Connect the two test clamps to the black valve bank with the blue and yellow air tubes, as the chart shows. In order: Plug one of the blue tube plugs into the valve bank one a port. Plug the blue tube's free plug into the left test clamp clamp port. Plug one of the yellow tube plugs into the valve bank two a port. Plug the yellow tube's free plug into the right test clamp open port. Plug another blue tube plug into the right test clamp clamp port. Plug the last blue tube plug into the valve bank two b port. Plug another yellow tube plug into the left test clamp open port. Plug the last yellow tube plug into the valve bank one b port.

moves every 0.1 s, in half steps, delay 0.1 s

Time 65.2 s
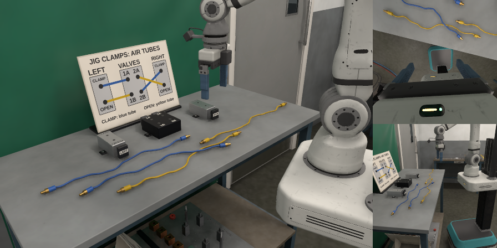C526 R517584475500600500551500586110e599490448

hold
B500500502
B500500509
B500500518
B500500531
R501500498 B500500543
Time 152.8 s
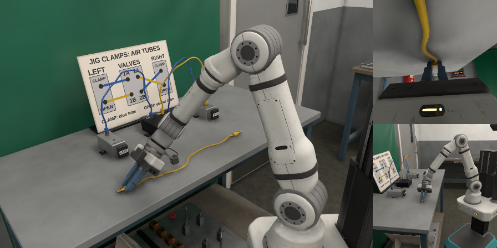C526 R448650451438567459556500417013e538545437

R499446502503500499500
R498426506506498496500
R493422519522490483500
R485430537538484470500
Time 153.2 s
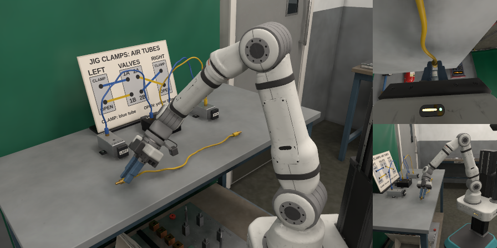C526 R448641451439569460556501417013e543543432

R476448555550480461500
R469468567555480459500
R464484576555480457500
R464492580555480457500
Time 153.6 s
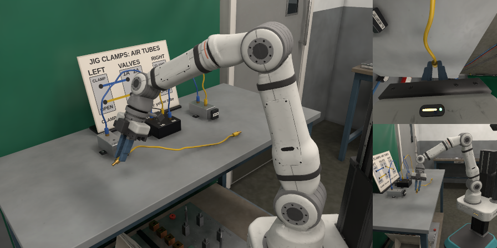C526 R444629462465591479568510428013e540543431

R463494582555480457500
R462492580555478457500
R462492580555478457500
R464490580555478457500
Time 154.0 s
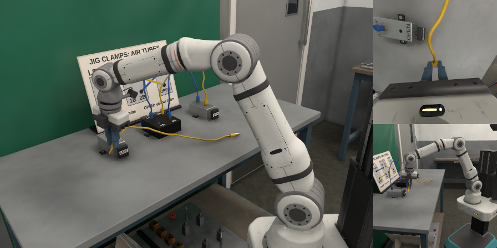C526 R436627479495599514582512444013e523551434

R467492584555478457500
R471496585552480460500
R482508583540484469500
R495518578528488479500
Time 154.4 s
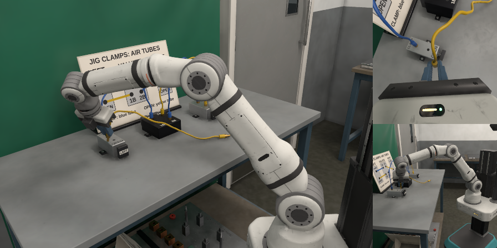C526 R429625496518584551591504460013e506562436

R505520558513492488500
R508516533
R508510514501500498500
hold
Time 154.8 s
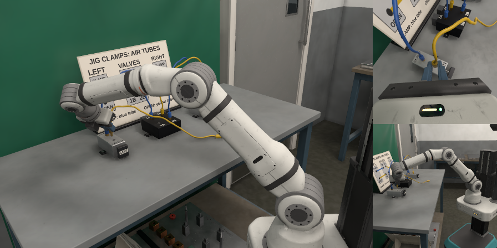C526 R429628508523575562594500465013e501567439

hold
hold
hold
hold
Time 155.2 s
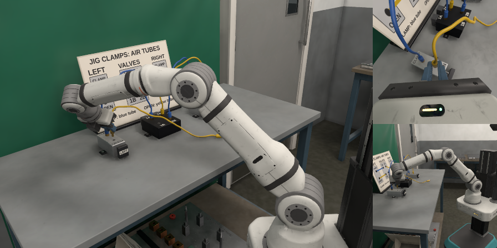C526 R430629509524574562594499465013e501567440

hold
hold
R501508503502500501500
R502514505
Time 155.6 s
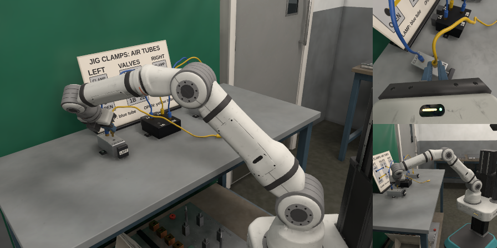C526 R430629509524575562594499465013e501567440

R502516505502500501500
R501512503
R502512501
R502512501
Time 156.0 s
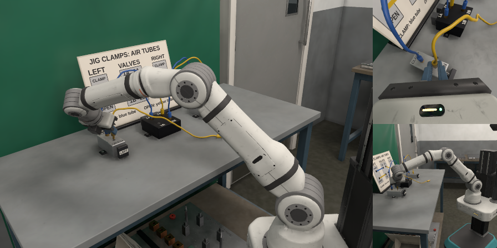C526 R430632510523574563594500465013e501567440

R500512500
R500512500
hold
hold
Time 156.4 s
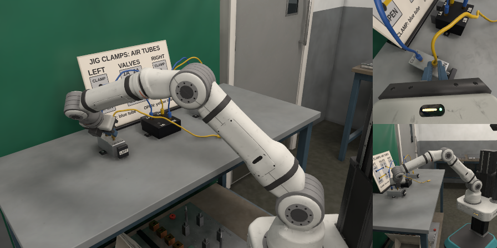C526 R430634510523574563594500465013e501568440

hold
hold
R500510500
R500518500498500499500
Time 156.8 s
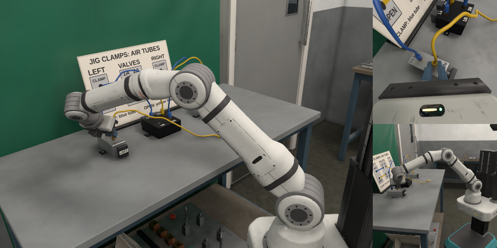C526 R430635510523574563594500465013e501568440

R499522502
R501526503496500500500
R501526503
R501522503496500500500
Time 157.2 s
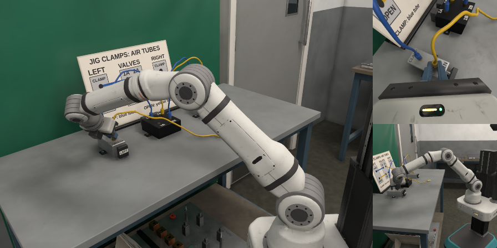C526 R430636510523574563594500465013e500568440

hold
hold
R500516500498500499500
R500508500
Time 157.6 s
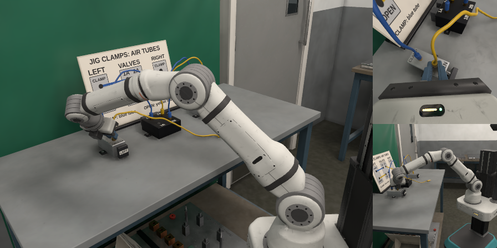C526 R430637510523574563594501465013e500568440

R500502500498500499500
R500498500
hold
R500496500500500500500
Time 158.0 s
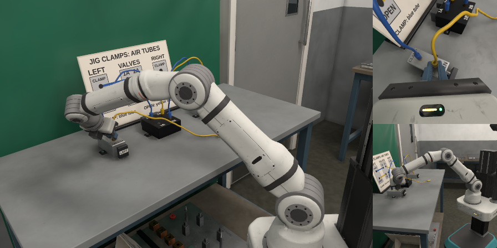C526 R430636510523574563594500465013e500568440

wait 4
R500498500500500500500
hold
hold
hold
R500500500500500500515
hold
hold
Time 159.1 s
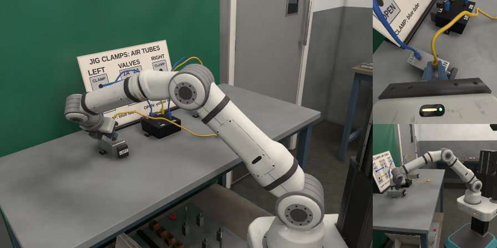C526 R430636510524574563594500465016e500568440

hold
R501496496
R497486490502500501500
R496472477
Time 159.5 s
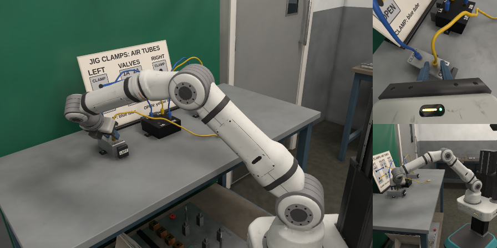C526 R430636510524574563594500465028e500568440

R501454460500500500500
R522446450495496496500
R560452451483484489500
R592464457471474482500
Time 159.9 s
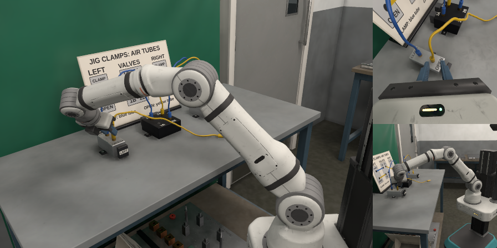C526 R431628502523574563594499466028e504564436

R604476466461464474500
R602490476456458470500
R599496488454458469500
R601498499452458468500
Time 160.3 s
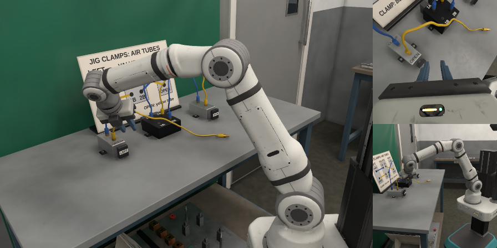C526 R451623494523585548597478493028e522551433

R599504515452458468500
R595510531452458468500
R590514544452458468500
R585516553452456468500
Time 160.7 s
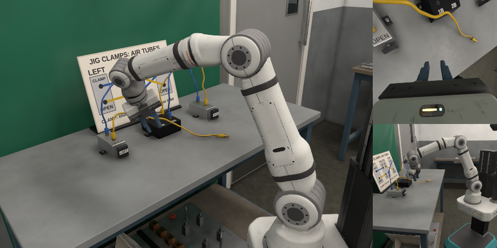C526 R472623497531592526586462533028e532547436

R581516556454456469500
R581514556454458469500
R581514557454458469500
R582514558454456469500
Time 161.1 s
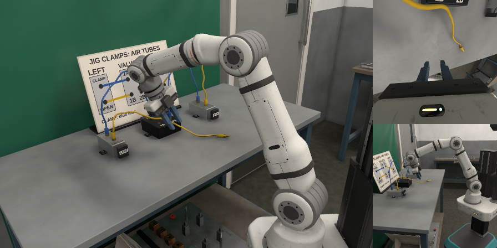C526 R489626508545589506561464570028e531550446

R582512560454456469500
R582512560456456470500
R583516563458458471500
R582524560463464475500
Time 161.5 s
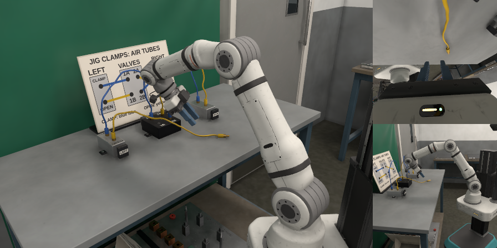C526 R507629520563578495529483594028e529556457

R568538552475476482500
R546546537488486491500
R521542519497494497500
R506528507
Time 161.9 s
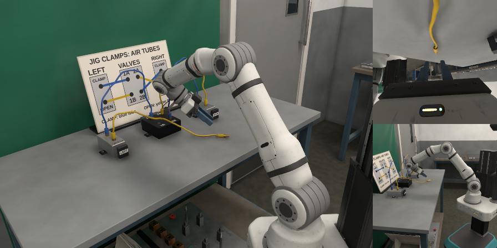C526 R521636531573568493509500600028e529561466

R499514502
hold
hold
R510506497
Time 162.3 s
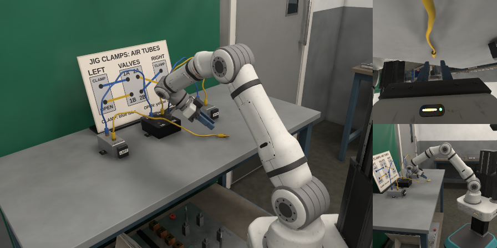C526 R522640532574567494509500600028e528562467

R520516497
R534530496500502500500
R538542496500504500500
R527542496
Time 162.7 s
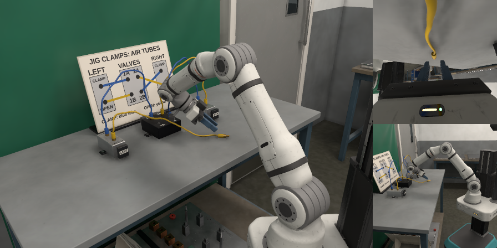C526 R526644531574567493509500600028e530561467

R512532498
R502518501
R499510502
R500504500
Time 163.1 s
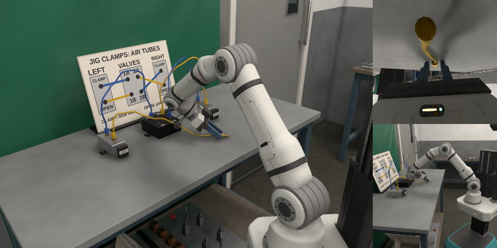C526 R530651531574567492510500599028e530562469

hold
R500504500500500500472
hold
hold
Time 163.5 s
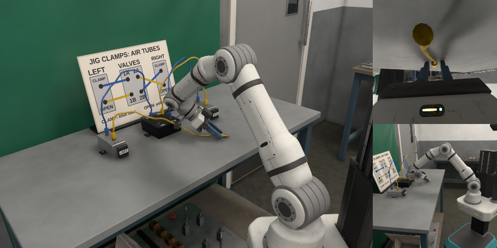C526 R530651531574567492510500599026e530562469

hold
hold
hold
hold
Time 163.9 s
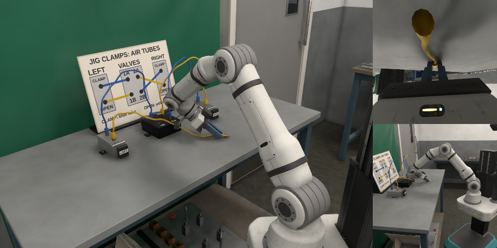C526 R530651530574567492510500599013e530562469

hold
R501490503
R499474502
R498446499501502503500
R492426499506504507500
R477422499516514526500
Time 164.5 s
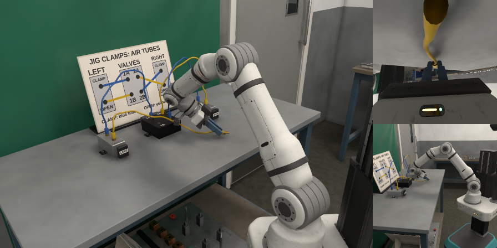C526 R529645531573568492511500599013e531560467

R456430498527524545500
R436448499533528554500
R423466500536530557500
R414482501535530559500
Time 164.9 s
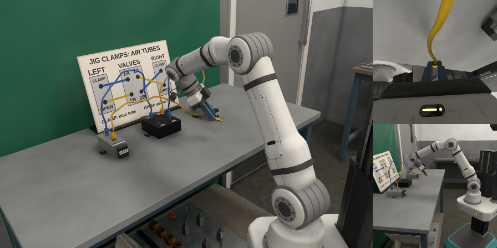C526 R521631531552586497527487596013e539552458

R412488500537530560500
R411490503537530560500
R409490503537530560500
R411488503536528561500
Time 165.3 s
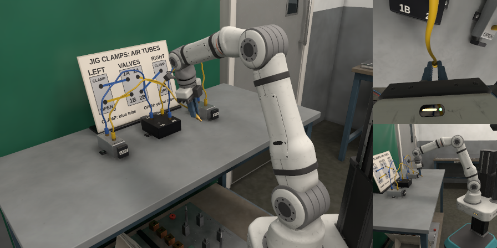C526 R502628531514598515554480582012e545546448

R410486505536528561500
R412488511537530560500
R414492518536528557500
R423504528527522545500
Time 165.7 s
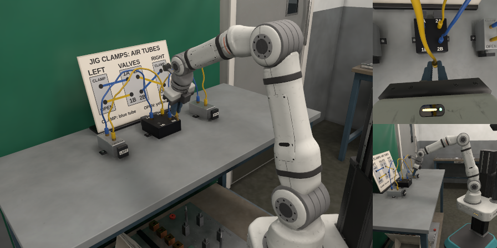C526 R484625533479589541577489563012e549543439

R434514536518514531500
R454520536509506516500
R475518525504502506500
R491510512
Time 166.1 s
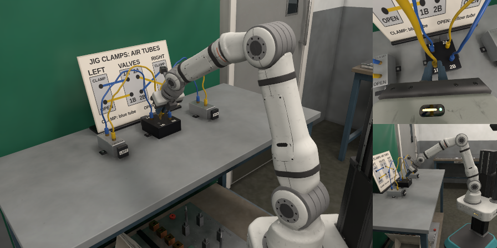C526 R470627540465575557585500552012e545544441

R496504505
hold
hold
hold
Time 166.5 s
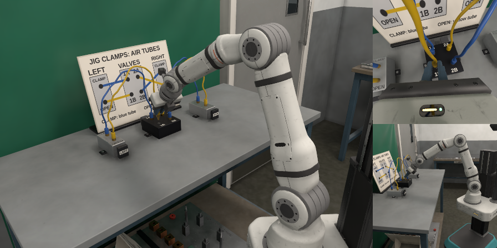C526 R469628542465574557585500552012e544545443

hold
hold
R501506503
R500514504502498501500
R500516504
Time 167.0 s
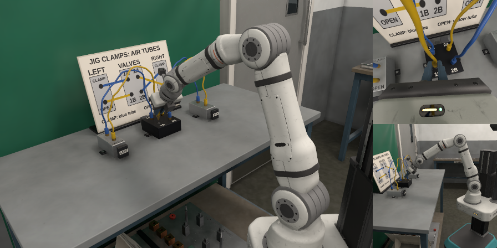C526 R469628542465574557585500552012e543545443

R499512502
R500512500
R500514500
R500512500
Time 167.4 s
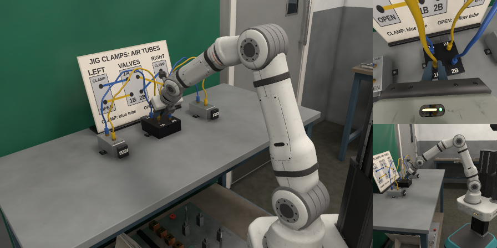C526 R469631542464574558585500553012e543546445

R500510500
R500510500
hold
hold
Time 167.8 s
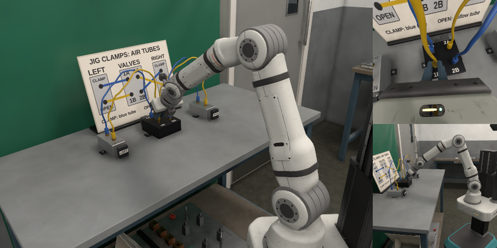C526 R469633542464573558585500553012e542546445

R500514500
R500522500496500499500
R499524502
R499526502495500496500
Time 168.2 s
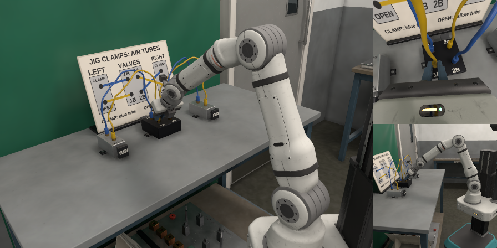C526 R469634542464573558585500553012e542546445

R499530502
R500526500
R500526500
hold
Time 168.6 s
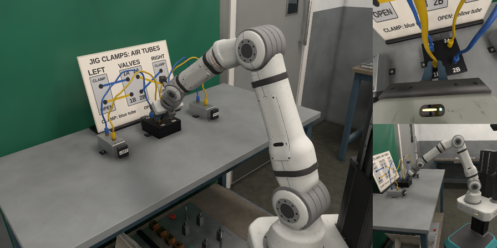C526 R469635542464573558585500553012e541547446

R500518500497502497500
R500508500498502499500
R500502500
R500498500
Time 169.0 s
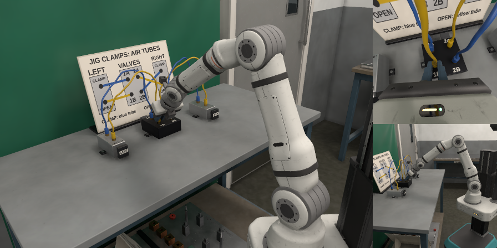C526 R469635542464573558585500552012e542547446

R500496500
hold
hold
R500496500500500500516
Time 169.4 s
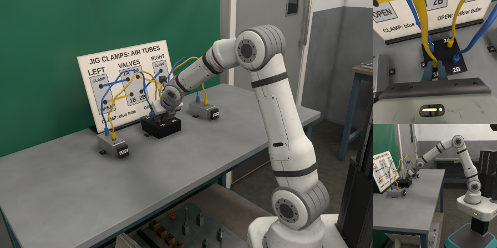C526 R469635542465574558585500552012e542547446

hold
hold
hold
hold
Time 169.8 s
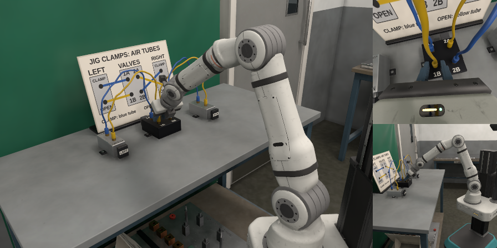C526 R469635542465574558585500552028e542546446

R505494493
R510484487
R518464471
R528448455500500500540
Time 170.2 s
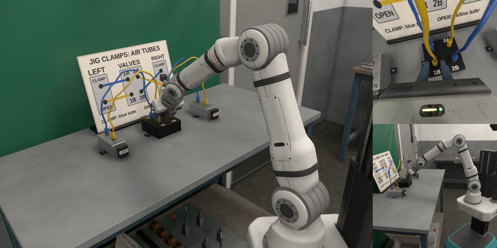C526 R470633540465574558585500552028e543546444

R545436436500500500540
R559432422500500500540
R569434413500500500540
R572438410
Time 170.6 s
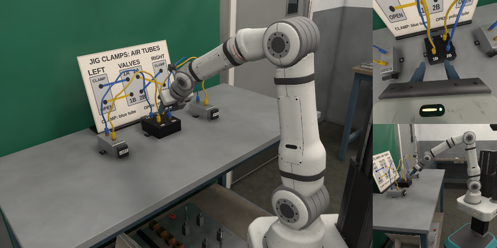C526 R480619526464573558585500552053e555540430

R566450419
R556460429
R539472449
R525482469
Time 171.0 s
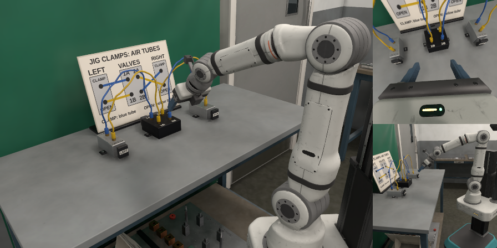C526 R493609510464573558585500552080e572539411

R511492487
R504498495
hold
hold
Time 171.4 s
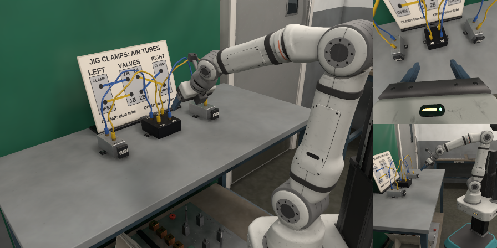C526 R495607507464573558585500552080e576540406

hold
hold
hold
hold
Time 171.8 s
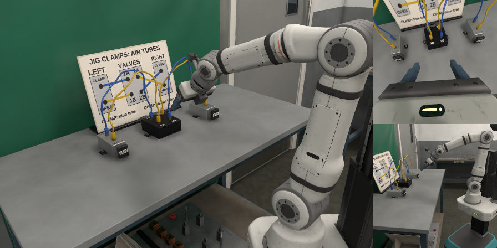C526 R495607507464574558585500552080e576540406

hold
hold
hold
hold
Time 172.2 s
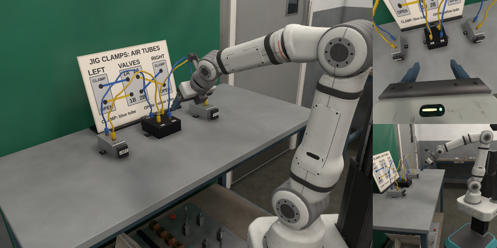C526 R495607507464574558585500552080e576539406

done
